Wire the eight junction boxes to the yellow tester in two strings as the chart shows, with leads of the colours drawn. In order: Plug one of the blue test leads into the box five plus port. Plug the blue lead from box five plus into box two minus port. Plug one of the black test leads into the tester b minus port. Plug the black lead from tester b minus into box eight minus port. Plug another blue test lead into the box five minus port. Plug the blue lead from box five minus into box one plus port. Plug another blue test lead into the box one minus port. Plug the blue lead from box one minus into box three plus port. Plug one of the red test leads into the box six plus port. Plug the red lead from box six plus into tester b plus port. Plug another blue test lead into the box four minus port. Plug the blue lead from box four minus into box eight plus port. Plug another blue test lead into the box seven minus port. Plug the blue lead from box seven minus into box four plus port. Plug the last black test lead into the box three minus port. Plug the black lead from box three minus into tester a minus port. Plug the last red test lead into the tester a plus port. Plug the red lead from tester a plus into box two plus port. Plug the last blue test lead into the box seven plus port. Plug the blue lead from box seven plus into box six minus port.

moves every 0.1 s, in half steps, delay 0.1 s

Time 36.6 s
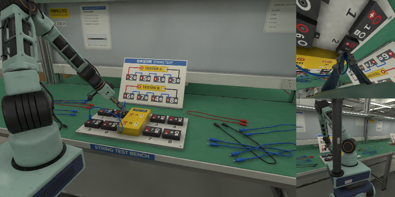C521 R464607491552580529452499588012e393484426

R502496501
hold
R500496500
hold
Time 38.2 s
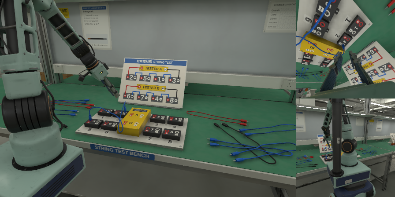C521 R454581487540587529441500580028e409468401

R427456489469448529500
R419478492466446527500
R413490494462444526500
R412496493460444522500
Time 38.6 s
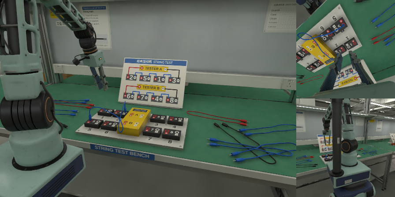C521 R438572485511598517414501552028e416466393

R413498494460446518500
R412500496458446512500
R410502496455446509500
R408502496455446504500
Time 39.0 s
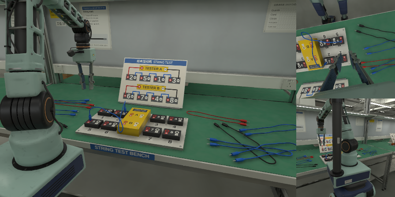C521 R417571483499599484400501508028e413472411

R408502496455446500500
R408508496456444493500
R410518496458446490500
R412534496458448485500
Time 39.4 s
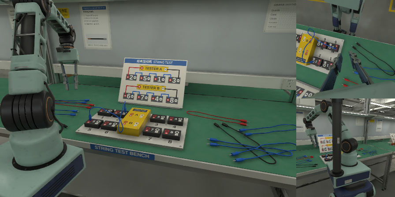C521 R400572482513590459404501472028e406481425

R419552497460446482500
R434576498464448477500
R448596496468450475500
R465602493478464482500
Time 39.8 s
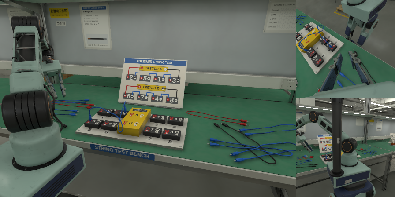C521 R384584481544572446422501437028e389502441

R482594491489482490500
R499568488497494496500
R508548488500498500500
R509524491
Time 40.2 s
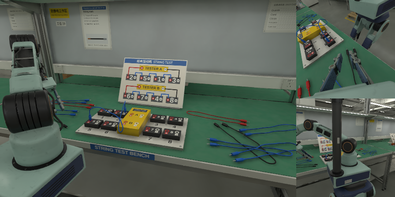C521 R381602479556563447431500427028e378518446

R505510496
hold
hold
hold
R511514488
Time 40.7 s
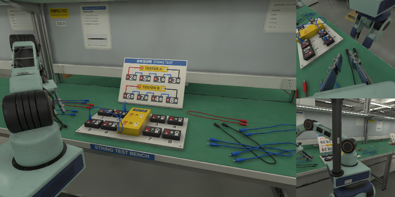C521 R382604478556564447431500427028e379518446

R522528475500502500500
R527538469
R525540473500502500500
R520538479
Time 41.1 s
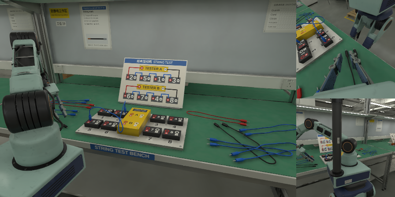C521 R386610474556564447431500428028e380516446

R514534487
R509528491
R505520494
R502510496
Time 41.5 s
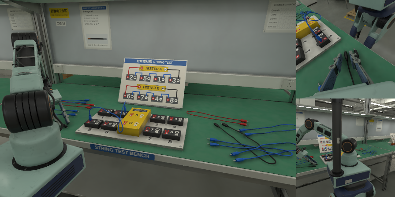C521 R389617470555564446430500428028e381516447

R502508496501500503490
R502508496499500502490
R502508496500500500490
R501508498500500500490
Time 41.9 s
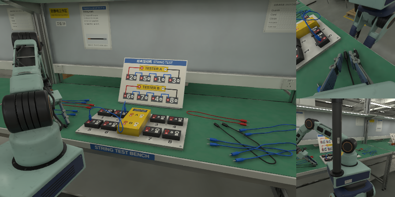C521 R389617470555564446430500428021e381516447

R501508498500500500491
R502508501500500500493
R502508501502500501494
R502508501502500501494
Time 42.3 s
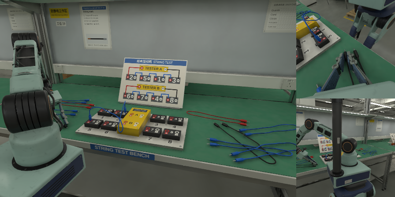C521 R389617470555564446430500429012e381517447

hold
hold
hold
hold
R504476502
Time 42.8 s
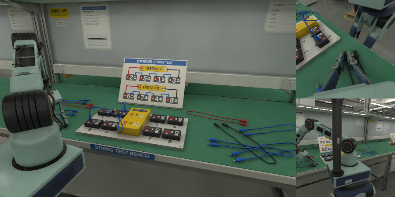C521 R389617470555564446430500429012e381516447

R506442501
R517402497503500504500
R529380492504500505500
R539374491513500514500
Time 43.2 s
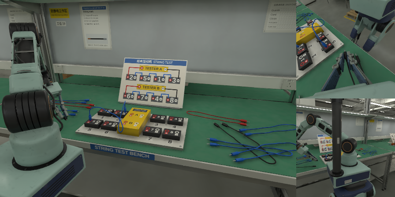C521 R392603470554566448430500428012e384507443

R544380489523502525500
R565390484531502532500
R584410480534502535500
R604440477535500536500
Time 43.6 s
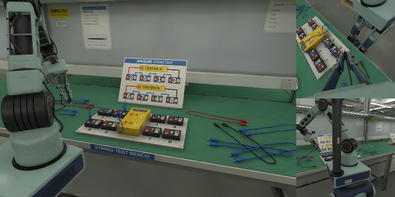C521 R407576466535587465430500429012e404475415

R618468475537500537500
R623488475537502537500
R623498475535502536500
R626502473537500537500
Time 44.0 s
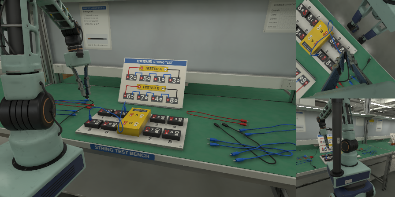C521 R429572462511599488429499430012e416466393

R628502473538500535500
R626504473538500535500
R624506473535500536500
R625510474537500537500
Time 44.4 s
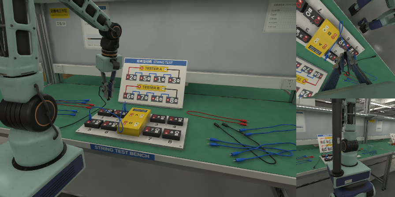C521 R457572456482597517428499430012e422464381

R624516478539500533500
R613540481536500530500e606544595
R591564484530500524500e618560590
R556582491519500516500
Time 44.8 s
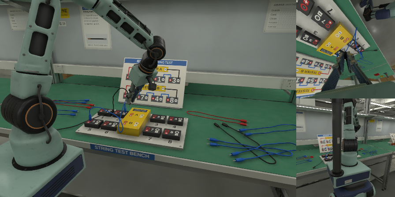C521 R483579451459581541428499430012e439469397

R521582498508500506500
R502566501
R497546501
R498524499
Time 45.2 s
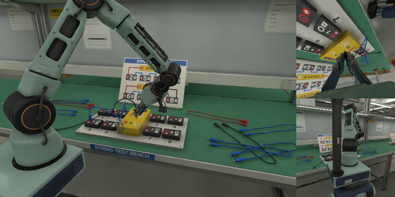C521 R488594450455576547428500431012e456480408

R497510501
hold
hold
hold
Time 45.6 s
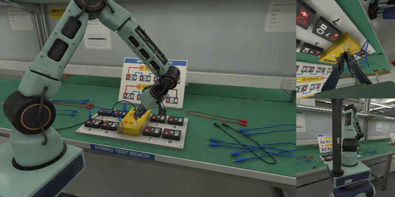C521 R488596450455576546428500431012e457481409

R500504504
R500508509501500503500
R499510506
R500512500
R499512497
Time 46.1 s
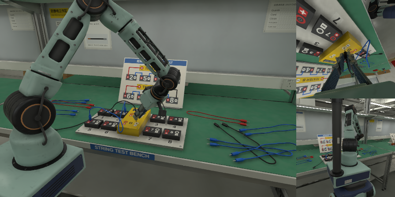C521 R488598452454576547428499430012e458482410

R500510500
R500508500
hold
hold
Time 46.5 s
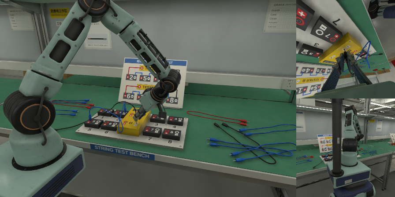C521 R488599451454575547428500431012e459483410

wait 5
R499502502
R499496502
R502494501
hold
R503500499
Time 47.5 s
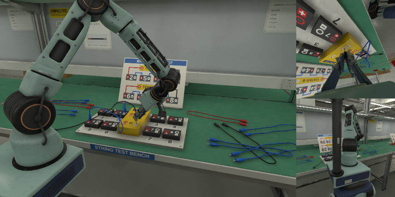C521 R488598451454576547428499431012e458483410

R501506498
R500508500
R500508500
R500506500
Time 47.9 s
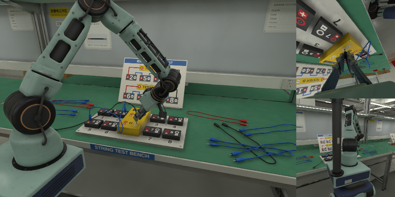C521 R488599451454576547428499431012e459483410

hold
hold
hold
R500512500
R500524500
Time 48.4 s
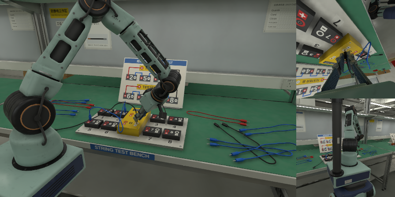C521 R488600451454576547428499430012e460484410

R500530500
R500530500
R499526502
hold
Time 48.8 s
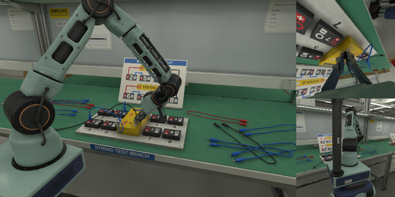C521 R488603451453574548428500430012e462485411

hold
R499520502
R499508502
R499498502
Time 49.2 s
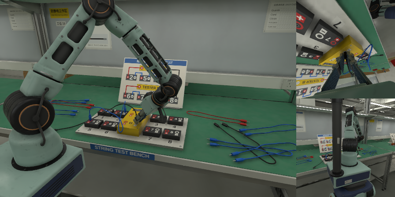C521 R488603451453574548428500430012e462485411

R500496500
R500496500
hold
hold
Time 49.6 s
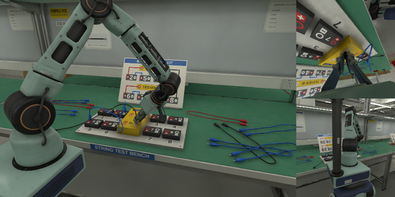C521 R488602451454576547428499431012e461485411

hold
hold
hold
hold
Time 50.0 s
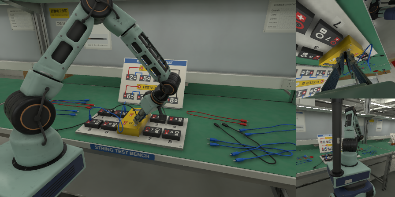C521 R488602451454576546428499431012e461484411

hold
R500496500500500500511
hold
hold
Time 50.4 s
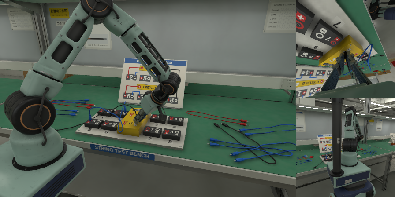C521 R488602451454576546428499431013e460484411

hold
R502498496500500500505
R510474489500502500500
R516444481498504499500e473474482
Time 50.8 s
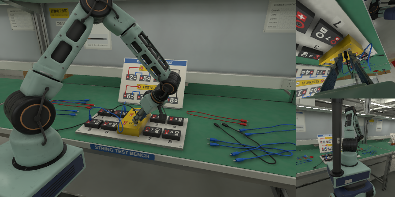C521 R488602451455576546428499430028e460484410

R506412480488514489500
R486394488474526480500
R463406497467532476500
R451432504464536477500
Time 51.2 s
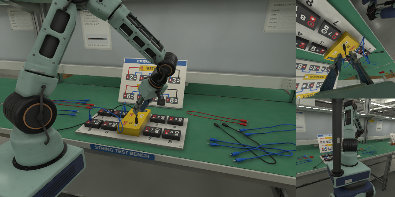C521 R489584448466583543421499439028e445473401

R441456510463538481500
R431470512465538484500
R425480515468538488500
R415488517469546491500
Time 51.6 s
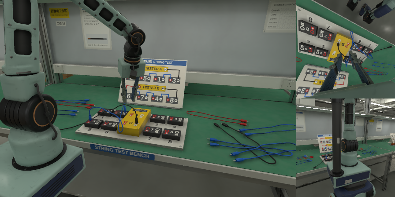C521 R476573449489596525407499463028e424464382

R406494517471552494500
R393498517474558498500
R381498518479564502500
R375500519482566504500
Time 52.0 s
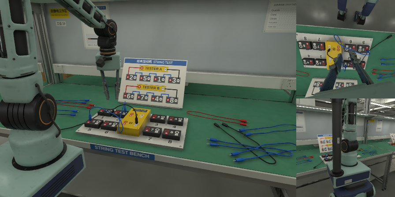C521 R456571452500600505400500500028e420463377

R374500518483568507500
R380500519480566512500
R384500521475564519500
R397506521472558524500
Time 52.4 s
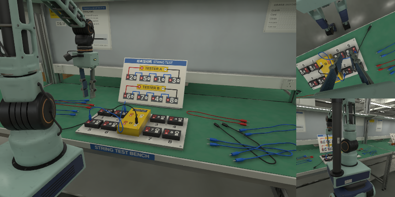C521 R429571456496600491412501547028e418464383

R405514519468556531500
R419528517469552538500
R435544516471548544500
R453566512474544547500
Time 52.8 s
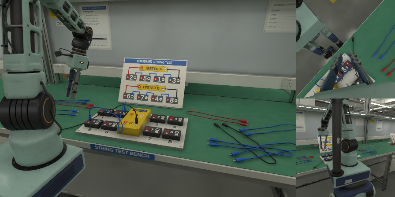C521 R408574460470592475438501578028e417468400

R465588511477542549500e528552604
R471596508485534537500e526554594
R476590503494520520500
R479570498
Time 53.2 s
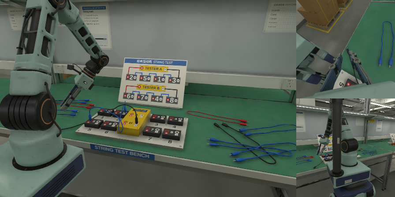C521 R398593462435572474464501593028e422480425

R481548497
R488528496
R496512498
hold
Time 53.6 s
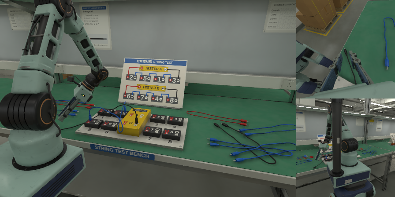C521 R395603461434571476466500594028e423483428

hold
hold
R487516495500496500500
R471532490500490500500
R463542488500486500500
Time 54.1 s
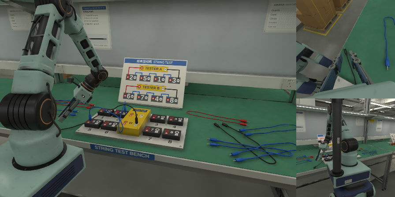C521 R394604461434571475465500594028e422483429

R468542488500486500500
R474540489500490500500
R483534494
R489528495
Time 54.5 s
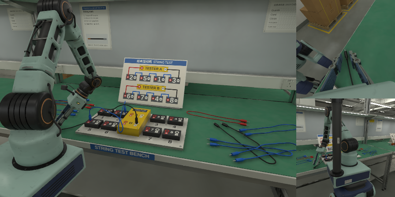C521 R387613458437571469456500590028e420488435

R494520495
R495510497
R496508498500500500472
hold
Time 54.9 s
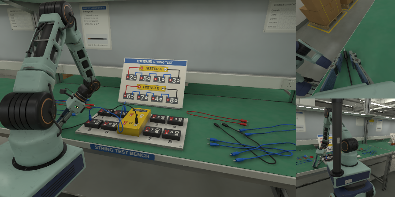C521 R385617457437571469456500590028e419490437

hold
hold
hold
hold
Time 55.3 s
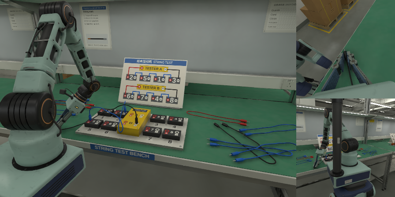C521 R385617457437570468456500590012e419491437

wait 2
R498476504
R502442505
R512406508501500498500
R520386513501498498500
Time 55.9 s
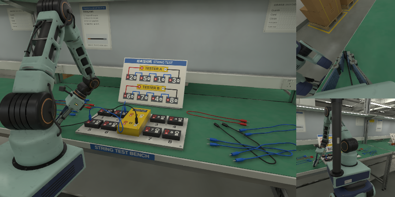C521 R385611458437571469456500590012e419487433

R528378519503496495500
R533378524504492488500
R546390533507486481500
R566408547513484475500
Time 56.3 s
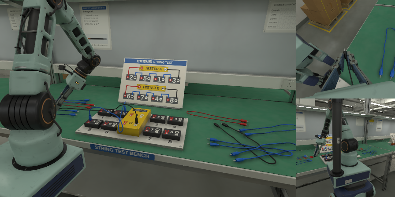C521 R391586461441575470453499589013e418475417

R588438561517482471500
R600466569520480470500
R608488573520480470500
R616498568523482469500e499510520
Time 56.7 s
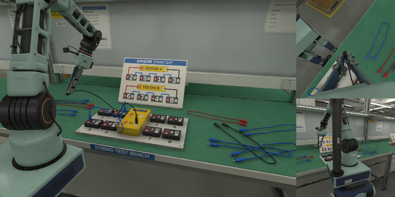C521 R408571473462588473442499581012e418473413

R620502546524482470500
R624500521526480471500
R629500490528480472500
R627502462527480473500
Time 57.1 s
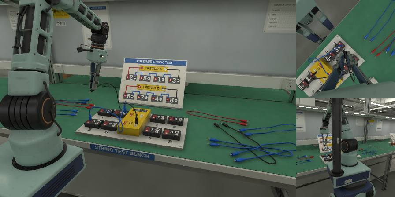C521 R433571484484598486431499572012e419473414

R618502446526482475500
R616502440526482475500
R615502438528482476500
R612502438527482478500
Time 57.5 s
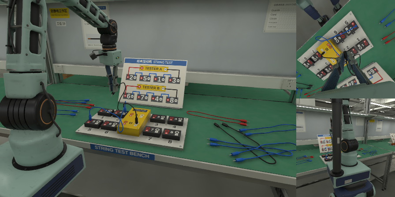C521 R460572474503600506421499562012e422467397

R612504438526482480500
R611504440528482481500
R605504444527484482500
R594502447523486485500
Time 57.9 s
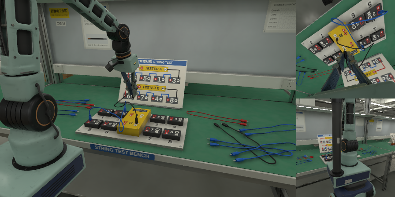C521 R484572461515595529413499550012e423464382

R590504452522486487500
R590506452522486487500
R590506452524486488500
R593510451523486489500
